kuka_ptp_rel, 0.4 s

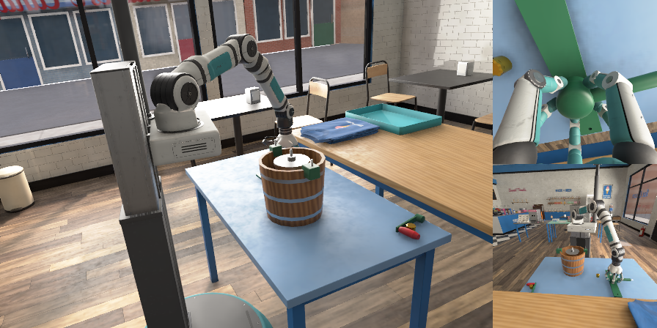R joints -40 69 74 0 37 12, 536 403 768, 0 0 -100, 88 47 0, 48, tips 0 -32 145, 31 -9 145, 18 26 145, -19 25 145, -30 -9 145. Torso joints 764. Base. Camera 38 -1109 1412, 18 91 -37, 97 -23 -10

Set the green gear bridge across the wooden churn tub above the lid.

PTP_REL {A1 2.03, A2 -12.48, A3 9.12, A4 0.20, A5 1.71, A6 -13.65}
GRIP(33.0)
